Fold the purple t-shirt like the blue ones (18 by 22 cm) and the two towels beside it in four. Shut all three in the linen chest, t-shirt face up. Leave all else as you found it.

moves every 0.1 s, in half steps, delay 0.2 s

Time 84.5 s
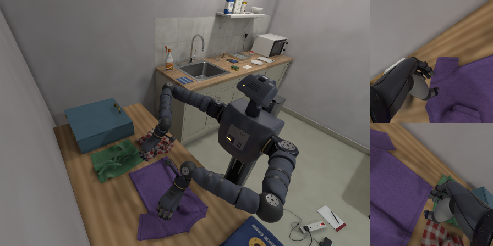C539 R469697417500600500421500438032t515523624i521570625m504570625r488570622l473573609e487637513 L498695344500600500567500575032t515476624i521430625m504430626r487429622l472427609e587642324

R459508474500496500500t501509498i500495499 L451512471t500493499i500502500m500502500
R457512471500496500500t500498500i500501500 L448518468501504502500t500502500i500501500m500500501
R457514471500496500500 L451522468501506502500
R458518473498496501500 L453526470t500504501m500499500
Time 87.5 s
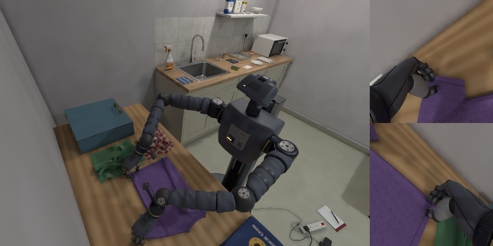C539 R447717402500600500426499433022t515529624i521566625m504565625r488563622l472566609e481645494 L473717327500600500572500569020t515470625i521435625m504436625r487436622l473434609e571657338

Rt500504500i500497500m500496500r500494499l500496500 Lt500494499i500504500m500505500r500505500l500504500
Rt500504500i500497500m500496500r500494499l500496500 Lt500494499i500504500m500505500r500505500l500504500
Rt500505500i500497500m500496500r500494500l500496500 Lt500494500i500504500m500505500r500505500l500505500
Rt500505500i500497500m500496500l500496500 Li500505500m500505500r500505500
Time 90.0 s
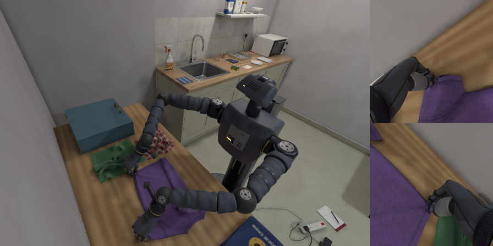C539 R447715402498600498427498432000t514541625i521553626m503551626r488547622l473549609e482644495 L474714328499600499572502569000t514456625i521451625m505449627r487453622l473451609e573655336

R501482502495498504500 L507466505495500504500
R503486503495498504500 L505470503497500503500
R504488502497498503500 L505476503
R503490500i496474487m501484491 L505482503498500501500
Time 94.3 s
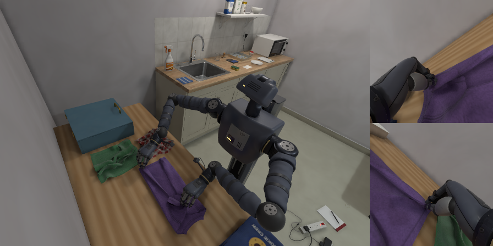C539 R460709411474588460453452426000t514542624i522552626m503551627r488547622l473549609e496664526 L518705358464588468565548558000t514456625i521451625m505448627r487453622l473451609e592653321

R503504503e510518505 L505516503498500501500
Re505508503 L503508500
hold
hold
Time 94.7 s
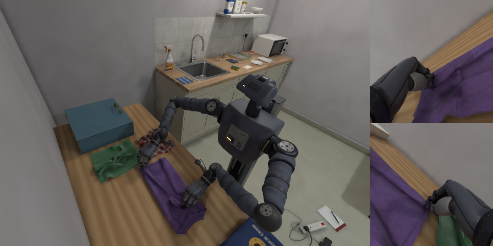C539 R461711411473586457455450426000t514542624i522552626m503551627r488547622l473549609e500670528 L520709360463587467565550558000t514456625i521451625m505448627r487453622l473451609e591657322

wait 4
L499500498
hold
hold
hold
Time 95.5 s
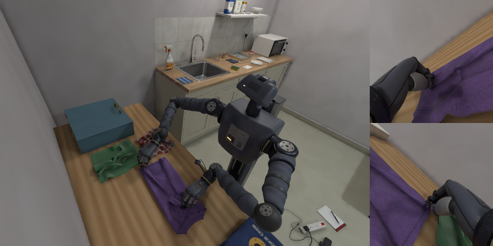C539 R461711411473586457454450427000t514542624i522552626m503551627r488547622l473549609e500670528 L520709359463587467565550558000t514456625i521451625m505448627r487453622l473451609e591657322

R500500500503498497500 L505502503
R501500502506496495500 L509502508
R501498502507496496500 L511504509
R501498502507496496500 L511504509
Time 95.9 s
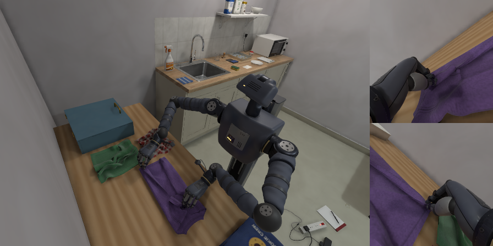C539 R461711411475588459454452425000t514542624i522552626m503551627r488547622l473549609e499670528 L520709360463587467565550558000t514456625i521451625m505448627r487453622l473451609e591657322

hold
hold
hold
hold
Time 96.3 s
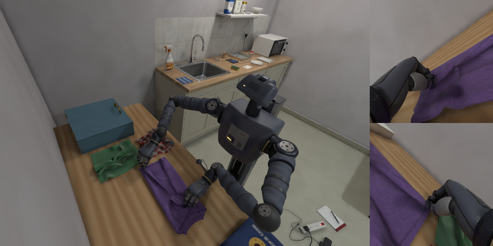C539 R461711412478590462455456422000t514542624i522552626m503551627r488547622l473549609e498667527 L522710361463587467565550558000t514456625i521451625m505448627r487453622l473451609e590658322

R500500500504498499500t507540476i497477488m502486492r500501500l499501500 L503500500502500499500t507458476i497521489m500514492r500499500l499499500
R503502500506500498500t504523488i498491495m501496495r499507500l499506501 L504500502505500496500t504477489i499508496m499504496r500493500l499494500
R503502500507500496500t502498498i499506499m500508498r499517502l499515501 L504502502508500493500t501505499i500492500m499491499r499483502l499487501
R504502502510500494500t501486500i499512499m499512498r500513500l500517500 L505504503508500491500t501514500i500487501m499487500r500488500l500486500
R504502502510500494500t502483501i500511499m501512499r501508499 L507502505509500489500t500519499i499489499m500487499r501492499l501488500e503492497
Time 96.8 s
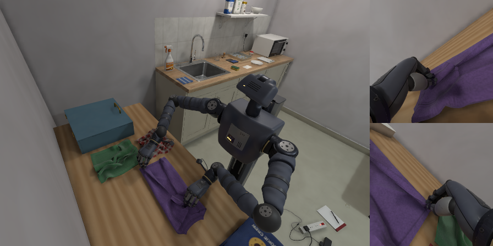C539 R462711412480591465455460421000t514543623i521555626m503555626r487554622l472555610e497666526 L523710362465589470566546559000t515455624i522448626m504446626r487446622l472446609e591658322

R505502503510500494500i500509500r501505499 L508502506509500489500t500515500i499491500m500493499r501495499e502492499
R507500505510500494500t500495501i500503501m500503501 L508500506509500489500t500506500l500496500e505494496
R510500505509500495500t499500500r500503500 L511500506509500489500m500501500l500498500e508494493
R508500503507500496500i500499500m500499500 L511500506508500491500
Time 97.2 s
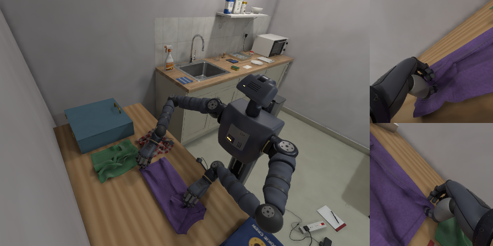C539 R463712413484595473453468418024t515527624i521566625m504566625r488564622l472568609e496665525 L525711363473593476569537562022t515472624i521436625m504434625r487436622l472434609e592657321

R507502505509500495500t500501500m500499500 L512500508508500491500t500499500
R508502506509500495500t500501500 L512500508509500489500
R511500506509500495500 L515502508509500489500
R514500507509500495500 L515500508509500489500
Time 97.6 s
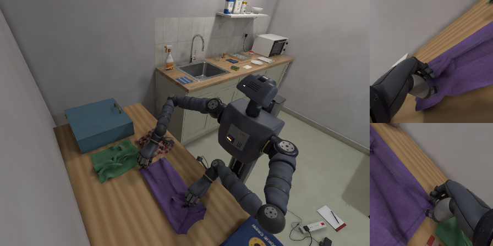C539 R465712414487597478452475416022t515528624i521565625m504565625r488565622l472568609e495665524 L527711365479596481572528564021t515471624i521436625m504435625r487435622l472433609e593656320

R512502508507500496500 L515500511509500489500
R513502509507500496500 L516500512509500492500
R515502511509500495500 L519500513508500493500
R519502513509500495500 L519498513506500492500
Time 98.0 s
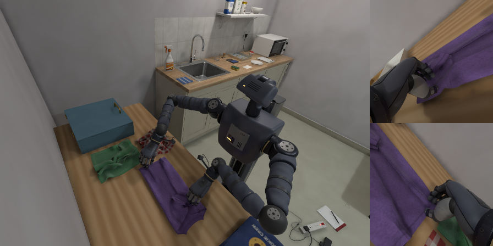C539 R467712416490598484451481415021t515529624i521565625m504565625r488565622l472568609e495664524 L531711367486598488573518566021t515471624i521436625m504435625r487435622l472433609e594656320

R520500514509500495500 L519496513505500493500e499490498
R518498511509498495500 L518494511506502492500e502488499
R514494507509498495500 L514488507506504492500
R508484501507498496500 L507482502505504493500
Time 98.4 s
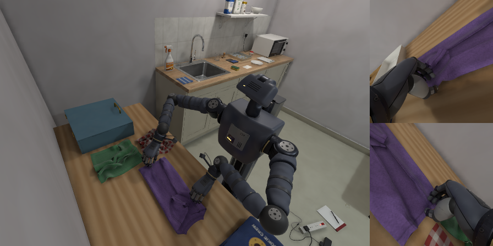C539 R472713420495600492451490413021t515529624i521565625m504565625r488565622l472568609e495662525 L535710371493600494575510566021t515471624i521436625m504435625r487435622l472433609e595655319

R504476499505498496500 L504476499506504495500
R504474499505498496500 L504474499505506496500
R503474500506498498500 L503472500503504497500
R503474500 L502472499502502496500
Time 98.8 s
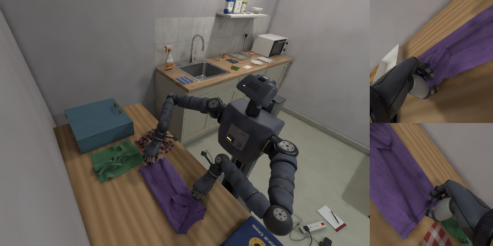C539 R473709420498600496452495413021t515529624i521565625m504565625r488565622l472568609e494662524 L537706371496600498577504564021t515471624i521436625m504435625r487435622l472433609e597653318

R502474499503498497500 L502474499502502496500
R502476499 L502478499503504497500
R502478499 L502480499
R502484499502500499500 L502486499
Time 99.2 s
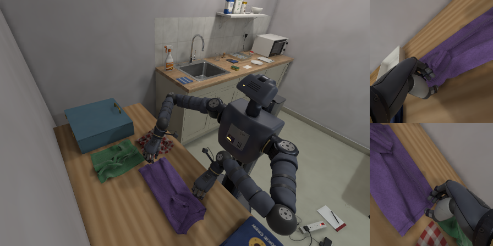C539 R474703420499600499453498412021t515529624i521565625m504565625r488565622l472568609e493660522 L537701371499600499578501562021t515471624i521436625m504435625r487435622l472433609e598649317

R500490500 L500490497
R499494498
L500498500
hold
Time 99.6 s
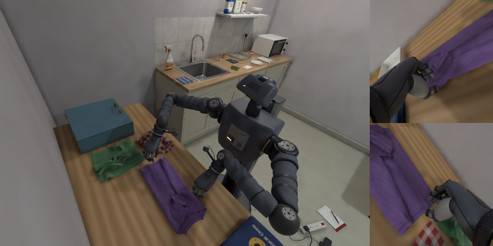C539 R474700420500600499453499412021t515529624i521565625m504565625r488565622l472568609e492659521 L538698371499600500579501561021t515471624i521436625m504435625r487435622l472433609e600648316

hold
L492500499502498499500t500496500i500504500m500504500r500505500l500505500
L482500497502496499500t500495500i500505500r500506500
L474500494500494500500i500505500m500505500r500506500l500505500e481494511
L467500492500490500500t500496500i500505500m500505500r500505500l500505500e476492512
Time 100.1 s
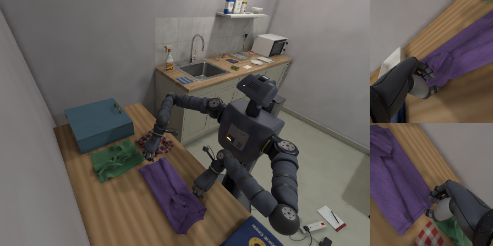C539 R474700420500600499453499412021t515529624i521565625m504565625r488565622l472568609e492660521 L536698370500600501578500562017t515469624i521437626m504437625r487437622l472435609e599648317

L462502490500488500500t500496500i500504500m500505500
L463502487500488500500t500496500
L464502486498488501500t501492497i500505498m500502499
L465502488498488501500t500499500i500501500m500501500
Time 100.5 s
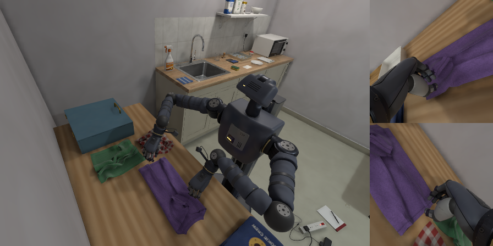C539 R474700420500600499453499412021t515529624i521565625m504565625r488565622l472568609e492660521 L530698369500600501574500567008t515465624i521443626m504443625r487443622l472441609e595647319

L464502486500486500500
L464502486500486500500m500500501
L467504483500486500500
L466506482500484500500
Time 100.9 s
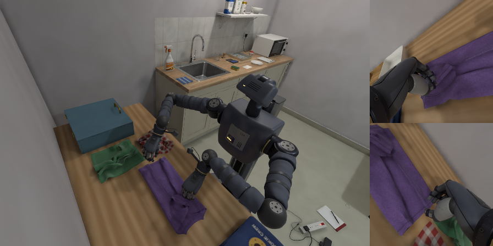C539 R474700420500600499453499412021t515529624i521565625m504565625r488565622l472568609e492660521 L521698365500600500566500575003t515462624i521445625m504445625r487443622l472441609e589648322

L467506481500484500500
L467508481498484501500e481500514
L469508479498482501500e481500514
L472510477500482500500e482502513
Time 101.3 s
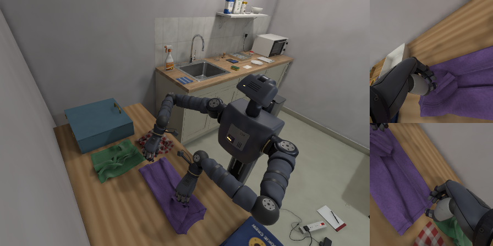C539 R474700420500600499453499412021t515529624i521565625m504565625r488565622l472568609e492660521 L514700362500600501558499582003t515463624i521444626m504444626r487443622l472441609e585649324

Re499500498 L476516476500488500500
L482520476
L490528479
L497534484
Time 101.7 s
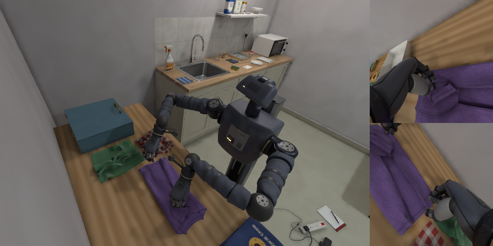C539 R474700420500600499453499412021t515529624i521565625m504565625r488565622l472568609e492660521 L508702357500600500548500588003t515463624i521444626m504444626r487443622l472441609e582649327

R500500500 L500534494
L504534507
L511520522
L516506534
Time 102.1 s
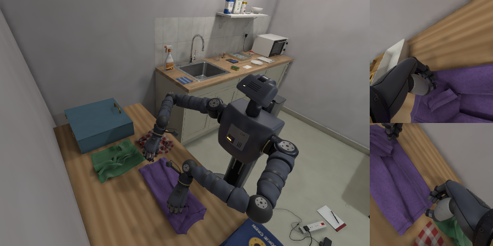C539 R474700420500600499453499412021t515529624i521565625m504565625r488565622l472568609e492659521 L506709354500600500548500588003t515463624i521444626m504444626r487443622l472441609e582653327

L517500535
L517500535
L516500534
L514498535
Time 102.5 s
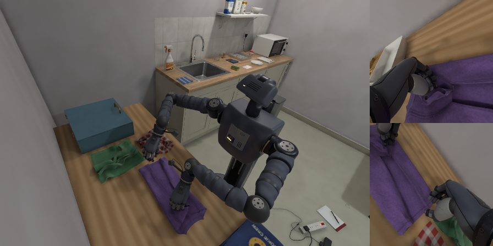C539 R474700420500600499453499412021t515529624i521565625m504565625r488565622l472568609e492659522 L510712361500600500548500588003t515463624i521444626m504444626r487443622l472441609e581655328

L517500535
L517500535
L516500537e486500512
L514500535e486498512
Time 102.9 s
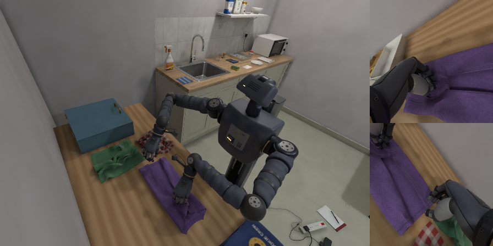C539 R474700420500600499453499412021t515529624i521565625m504565625r488565622l472568609e492659522 L513712367500600500548500588003t515463624i521444626m504444626r487443622l472441609e579656330

L515500529500504500500
L515498524500508500500
L515486511500514500500
L511474501500520500500
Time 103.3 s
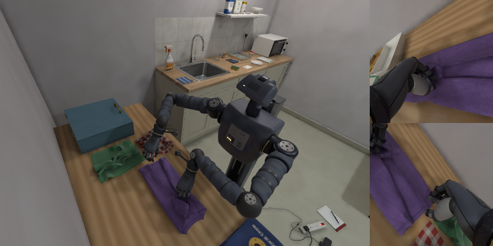C539 R474700420500600499453499412021t515529624i521565625m504565625r488565622l472568609e492659522 L516712376500600500549500587003t515463624i521444626m504444626r487443622l472441609e576657332

L509468495500520500500
L510466494500516500500
L509468492500514500500
L509472492502512499500
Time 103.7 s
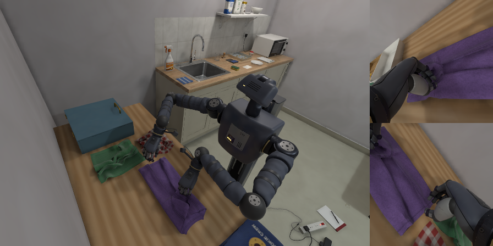C539 R474700420500600499453499412021t515529624i521565625m504565625r488565622l472568609e492659522 L519707376499600500560500580003t515463624i521444626m504444626r487443622l472441609e579654330

L506478495502508499500
L503486495500504500500
L502494496
L502498499500502500500
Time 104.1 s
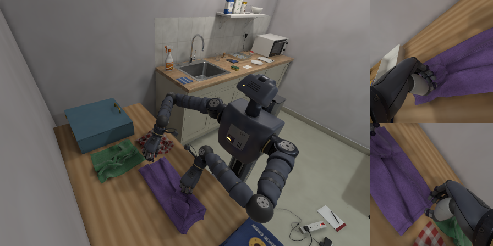C539 R474700420500600499453499412021t515529624i521565625m504565625r488565622l472568609e492659522 L521701375500600500566500575003t515463624i521444626m504444626r487443622l472441609e583650326

hold
hold
R503492497501498502500t500495500i500504500m500504500r500504500l501504500 L496496493500506500500t500504500i500496500m500496500r500496500l500496500e508486493
R506486495i500505500m500505500r500505500l501505500 L493490485500514500500t500512500i500487500m500487500r500491499l501491500e516486488
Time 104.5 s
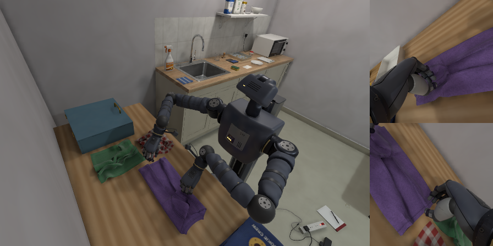C539 R474700420500600499453499412021t515529624i521565625m504565625r488565622l472568609e492659522 L521700374500600500568500574003t515463624i521444626m504444626r487443622l472441609e584650326

R509478492500498500500e496496498 L489484475500522500500t500513500i500486500m500486500l500489500e530488479
R513472491500496500500l500502500 L487482469500528500500r500490500l501491500e536484474
R513470491500496500500 L485480468500530500500l500494500
R512468490500496500500 L485478468501530502500
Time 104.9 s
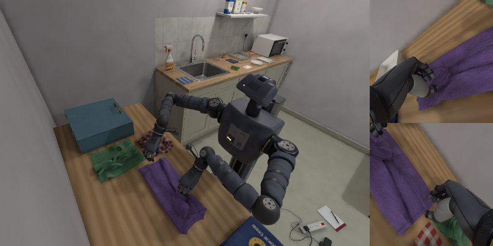C539 R475697419499600500454499411030t515524624i521570625m504569625r488570622l473572609e492658520 L519698371500600500575500567023t515472624i521434626m504434625r487436621l473434609e587647323

R512470490502496499500 L484480466501530502500r500498500
R512470490500496500500 L484478466498530501500
R512470490500496500500 L485478468500530500500
R513468491500494500500 L485480468500530500500
